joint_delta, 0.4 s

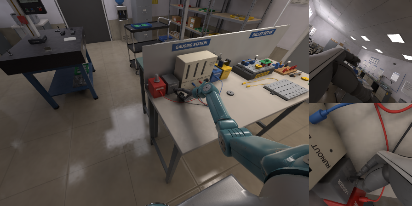R joints 33 24 13 64 57 -65 122, 641 -394 50, 87 49 -1, -1 0 -100, 0, tips 14 38 124, 16 60 125, 7 44 63. L joints 103 127 6 144 88 -94 120, 142 417 633, 99 12 -4, 10 -92 -37, 96, tips 15 12 123, 21 -106 124, 4 -106 125. Torso joints 335. Base. Head -22 45. Camera 134 -31 543, 66 -27 -71, -38 -93 0

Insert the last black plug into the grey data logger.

R507499499495493505509500t502508497i501492498m500500500 L499500499501499500501500 B500500500
